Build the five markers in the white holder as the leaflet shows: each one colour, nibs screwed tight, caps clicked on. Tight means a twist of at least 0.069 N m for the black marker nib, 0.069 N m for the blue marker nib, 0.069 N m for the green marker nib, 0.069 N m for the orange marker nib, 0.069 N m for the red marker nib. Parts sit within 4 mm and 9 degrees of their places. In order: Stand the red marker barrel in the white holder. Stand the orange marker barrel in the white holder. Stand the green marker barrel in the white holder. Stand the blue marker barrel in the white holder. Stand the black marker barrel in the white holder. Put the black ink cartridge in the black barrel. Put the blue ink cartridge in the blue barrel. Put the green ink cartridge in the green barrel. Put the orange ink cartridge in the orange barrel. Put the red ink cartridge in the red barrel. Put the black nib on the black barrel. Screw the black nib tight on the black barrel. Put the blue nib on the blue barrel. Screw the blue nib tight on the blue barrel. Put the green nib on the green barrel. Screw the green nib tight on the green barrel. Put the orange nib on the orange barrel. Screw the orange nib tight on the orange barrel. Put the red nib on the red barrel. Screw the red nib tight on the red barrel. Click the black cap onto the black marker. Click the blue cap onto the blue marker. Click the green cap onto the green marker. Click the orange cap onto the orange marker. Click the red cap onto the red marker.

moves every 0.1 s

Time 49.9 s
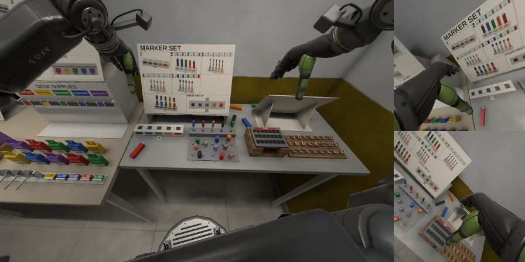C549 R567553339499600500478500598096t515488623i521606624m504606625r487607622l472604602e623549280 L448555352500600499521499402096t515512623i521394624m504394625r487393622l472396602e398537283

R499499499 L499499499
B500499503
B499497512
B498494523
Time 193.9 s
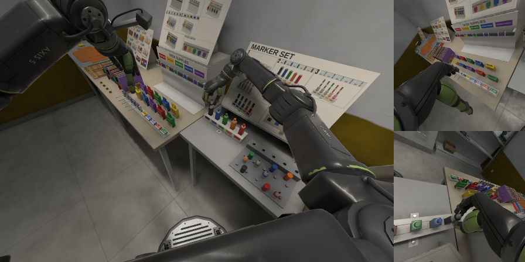C549 R519603383499600499401499485016t515531625i524562626m506561626r490540566l479539560e569561321 L449555352500600499521499402096t515512623i521394624m504394625r487393622l472396602e399537282

Rt500500499i500497500m500499499
Rt501508498i500498499m500497498r500500499l500500499
R500499499t501515495i499496498m500495497r500500497l500500498
Rt502519494i499494497m500492496l501500497
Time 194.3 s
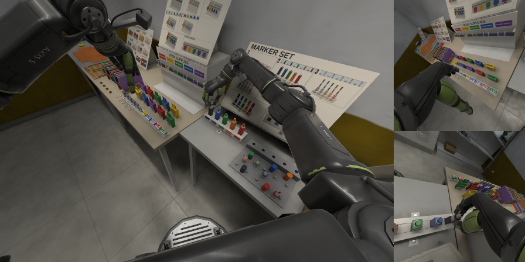C549 R519604383500600499401499484013t515533624i524561625m506560626r490540564l479539558e568561321 L449555352500600499521499402096t515512623i521394624m504394625r487393622l472396602e399537282

R500499499500508499500t501517494i498493497r500500497e509499498
R500499499500521499500t501516495i498492498r500500497l501501497
R501498498501532500500r500500497
R501499497501540500500i499492498r500500497l500500498
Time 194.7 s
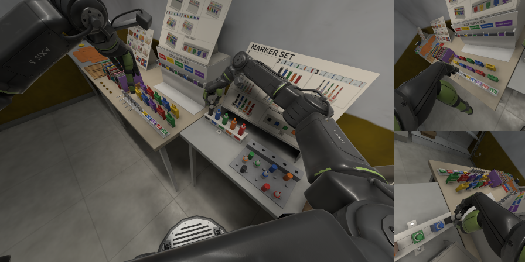C549 R519604383501600500402501520013t515533624i523561625m506560625r490540561l479540555e579562318 L449555352500600499521499402096t515512623i521394624m504394625r487393622l472396602e399538282

R500499498500543501500r500500497l500500498
R499499498500543501500e524494490
R499499498500541500500r500501498l500501498
R499499498500541500500e506497497
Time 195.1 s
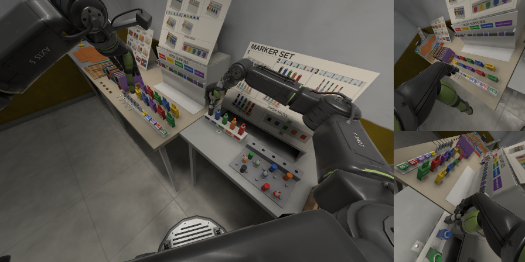C549 R519604383500600500433500574013t515533624i524561625m506560625r491540558l479540553e590561313 L449555352500600499521499402096t515512623i521394624m504394625r487393622l472396602e399538283

R499499499500543500500
R499499499500544500500t502516495r499501499l500501499
R499499499500548500500
R499499499500553500500
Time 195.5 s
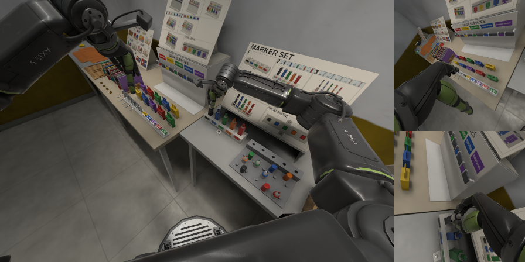C549 R519604383499600500496500600013t515533624i524561625m506560625r490541557l478541552e587561315 L449556352500600499521499402096t515512623i521394624m504394625r487393622l472396602e399538283

R499499499500555499500r500501499l500501499
R499498499500556499500e451499516
R499498499500555499500
R499498499500555499500t502513496i499493498m500493498r500501499
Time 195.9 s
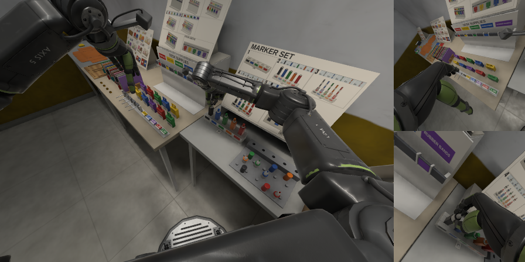C549 R519604383499600501572500570013t515533624i524561625m506560625r490542556l478542551e568561321 L449555352500600499521499402096t515512623i521394624m504394625r487393622l472396602e399538283

R500498498499547500500t501506498i499497499m500497499r500501500e449498506
R500499497499535500500t500499500i500501500m500501500r500499500
R500499497499513499500t500497500i500503500m500503500r500499501
R500499498499488499500t500496500i500505500m500505500
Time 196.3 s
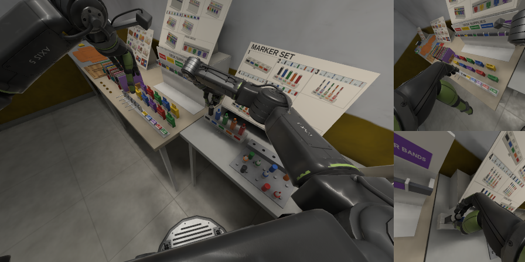C549 R519604383500600500592500540018t514530624i524563625m506563626r490541556l478542551e553560323 L449555352500600499521499402096t515512623i521394624m504394625r487393622l472396602e399537282

R502499499500467500500t501494500i500507500m500507500r500499502l500500502e534500498
R502500499500452500500i500505500m500505500r500499506l501498505
R502500498499445500500t500498500i500502500m500502500r500499505l500499503
R501500498499443500500l501498505e552498487
